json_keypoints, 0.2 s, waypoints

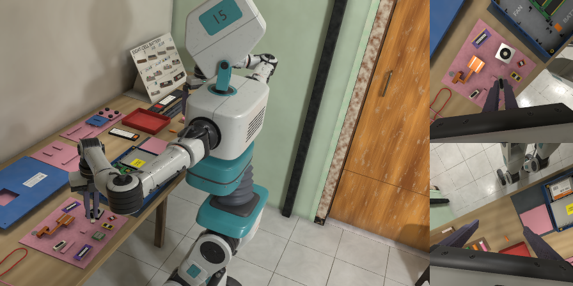R 304 -355 175, 0 0 -100, 55 83 0, 128. L 334 375 80, 1 0 -100, -67 -74 -1, 13. Base. Camera -409 1313 1094, 29 -81 -51, -91 -40 12
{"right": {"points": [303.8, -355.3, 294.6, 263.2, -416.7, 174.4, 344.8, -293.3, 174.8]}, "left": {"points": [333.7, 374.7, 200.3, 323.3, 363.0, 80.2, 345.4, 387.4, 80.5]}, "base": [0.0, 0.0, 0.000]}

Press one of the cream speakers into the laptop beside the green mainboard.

{"left": {"points": [330.2, 316.2, 200.2, 321.3, 310.3, 80.3, 338.4, 321.4, 80.2]}, "base": [0.1, -0.1, 0.000]}
